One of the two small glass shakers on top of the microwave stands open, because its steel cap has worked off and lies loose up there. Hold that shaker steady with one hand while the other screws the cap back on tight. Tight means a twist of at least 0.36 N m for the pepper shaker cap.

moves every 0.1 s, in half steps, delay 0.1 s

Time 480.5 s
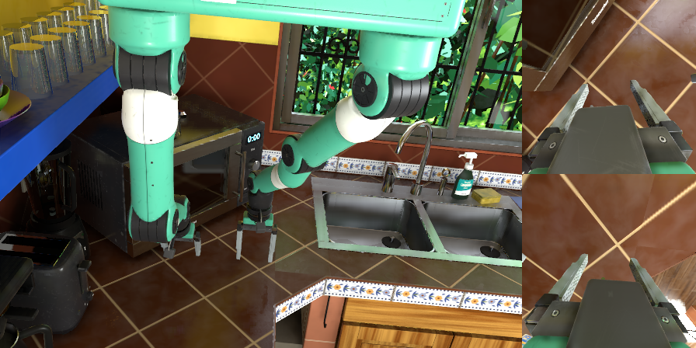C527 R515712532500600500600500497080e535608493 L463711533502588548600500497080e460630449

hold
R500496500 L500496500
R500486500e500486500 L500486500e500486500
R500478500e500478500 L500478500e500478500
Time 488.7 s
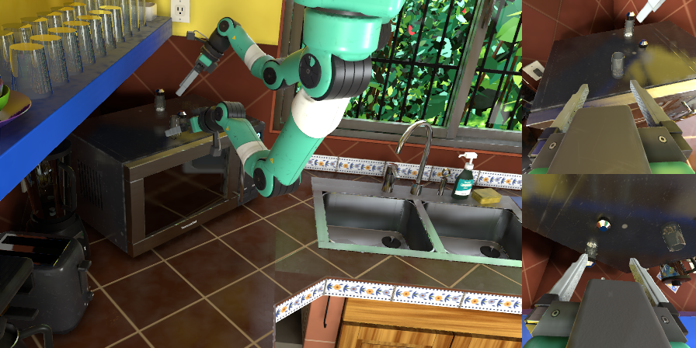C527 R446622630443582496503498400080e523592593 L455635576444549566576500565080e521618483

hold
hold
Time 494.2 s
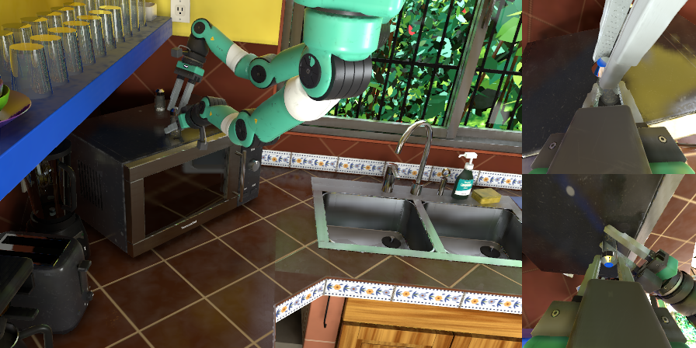C527 R448628593472590466577500437030e513589584 L446644597447554566578500563034e509599504

hold
hold
R498500499
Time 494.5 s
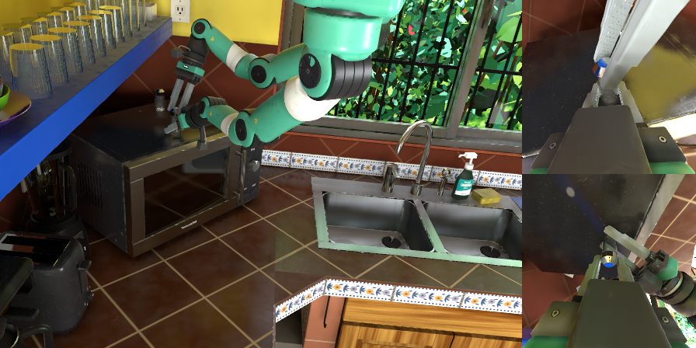C527 R448629593472590466577500436030e513589584 L446644597447554566578500563034e509599504

R498502499
R498504499
R499506502
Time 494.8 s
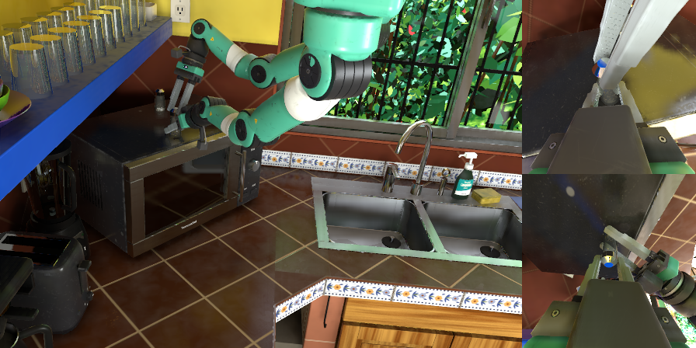C527 R447629593472590466577500436030e513589584 L446644597447554566578500563034e509599504

R500506500
R500504500
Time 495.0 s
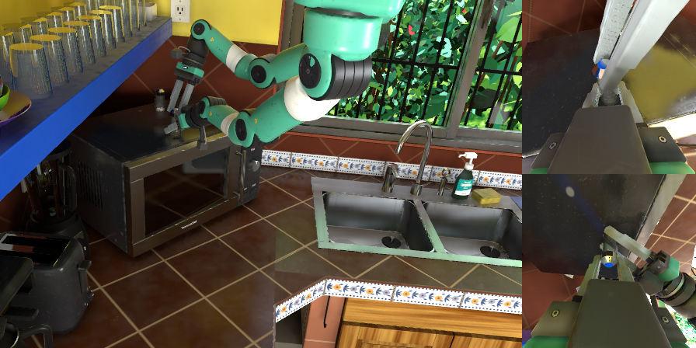C527 R447629593472590466577500436030e513589584 L446643597447554566578500563034e509599504

R500504500
R499504502
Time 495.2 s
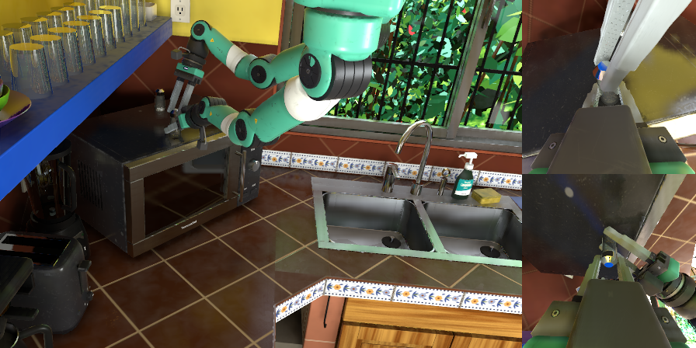C527 R447630593472590465577500436030e514589584 L446644597447554566578500563034e509599504

R500500500500500500500
hold
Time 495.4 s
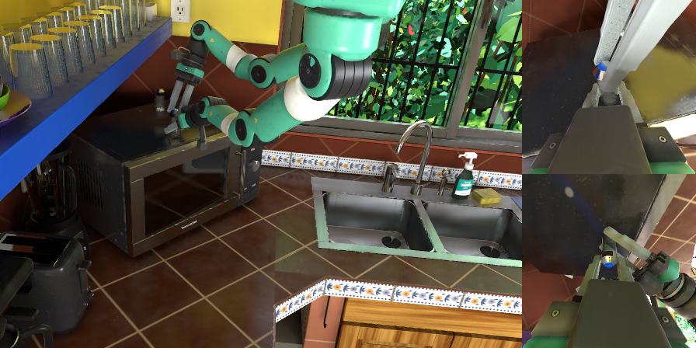C527 R447630593472590465577500437030e513589584 L446644597447554565578500563034e509599504

hold
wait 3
R499500502500500500514
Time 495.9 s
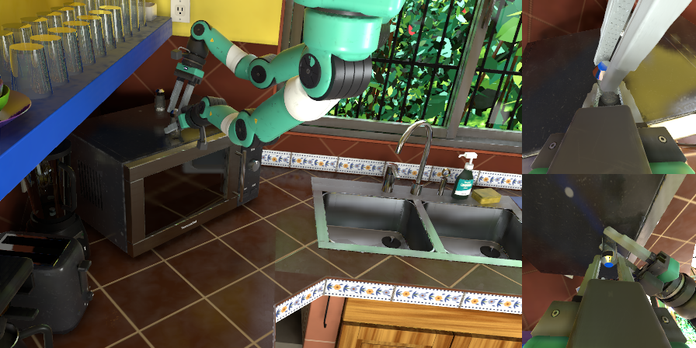C527 R447630593472590465577500436030e513589584 L446644597447554566578500563034e509599504

hold
hold
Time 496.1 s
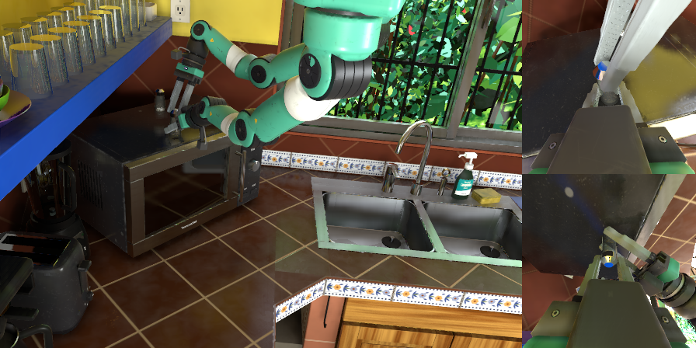C527 R447630593472590465577499437033e513589584 L446644597447554566578500563034e509599504

hold
R500500500502498501500
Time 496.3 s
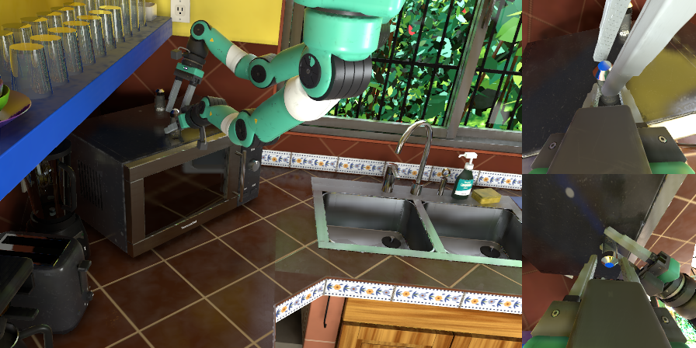C527 R447630593472590465577500436044e513589584 L446644597447554566578500563034e509599504

R500498500504484505500 L499496497496500503500
R500494500510464512500 L497492496491500504500
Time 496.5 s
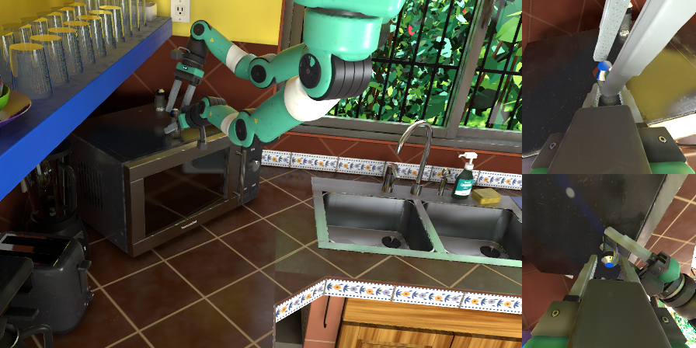C527 R447630593472590466578500437044e513589584 L446644597447554566578500563034e509599504

R500490500517434523500 L495488493482500508500
R502490501522408532500 L494488490474500511500
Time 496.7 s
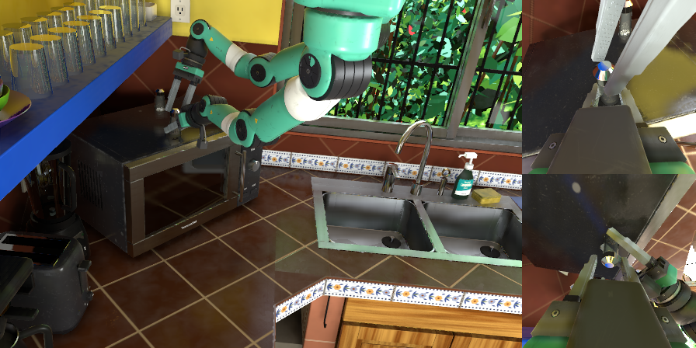C527 R447629593473590465585506448044e513588584 L445643596446555564578504562034e509599504

R502496501525390538500 L494492486466500516500
R501500503524384540500 L492492485464500517500
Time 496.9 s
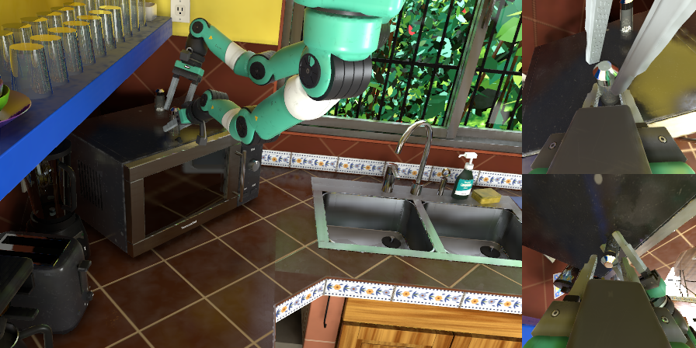C527 R448628593474589463596518477044e512587585 L445642595444559559578512562034e509598505

R501504503525384543500 L493496483461500518500
R501504503523386542500 L492494485464500517500
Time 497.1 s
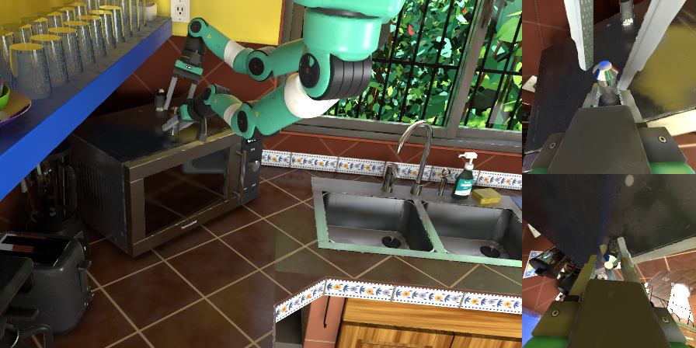C527 R448629593477589461594531515044e512584586 L444641593441562552577524559034e509596508

R502504501520402538500 L495496488470500514500
R500502500516422529500 L496496491479498509500
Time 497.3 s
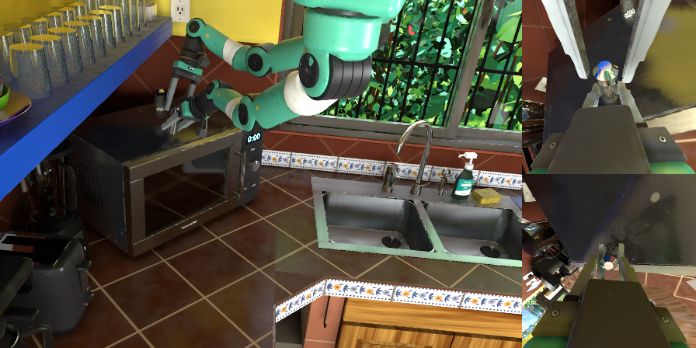C527 R448629593479589460578540548044e511582587 L444641592438564545575534556034e509593510

R500502500508452518500 L498498495488498505500
hold
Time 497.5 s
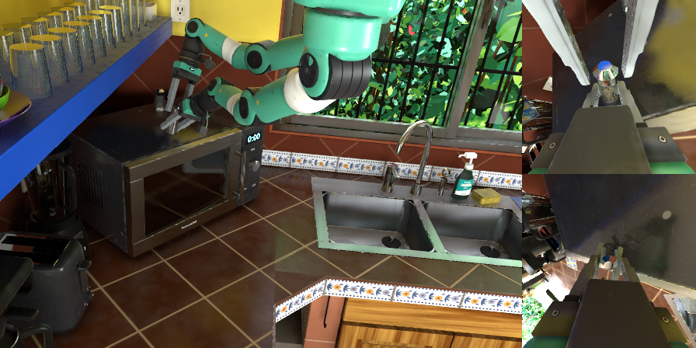C527 R448629593480589459561544566044e510580587 L443641591436565540574540554034e509590513

R502500501501494503500
hold
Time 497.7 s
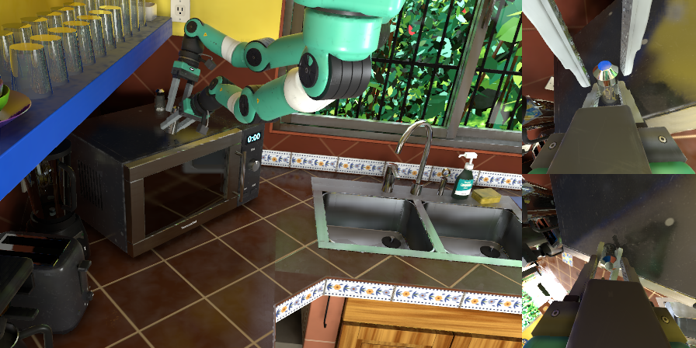C527 R448629593481589459557545569044e509578588 L443641591435565539574541554034e510589513

R500500500
hold
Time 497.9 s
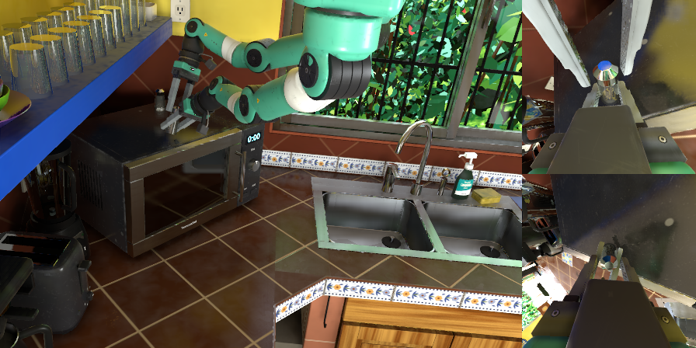C527 R448629593481589459556545570044e510579587 L443641591435565539574541554034e510589513

hold
R500500500500500500492
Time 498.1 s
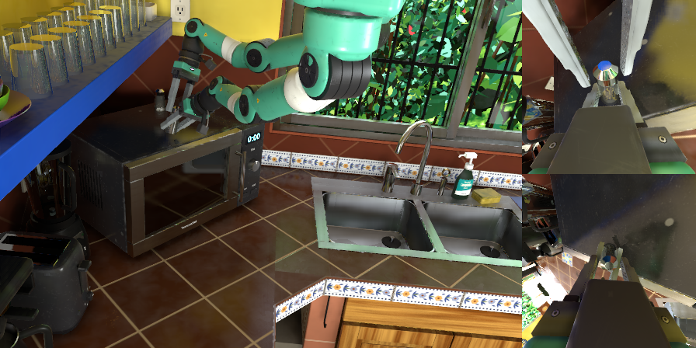C527 R448629593480589459556544570044e510579587 L443641591435565539574541554034e510589513

R503500499500500500460
R503500499500500500460
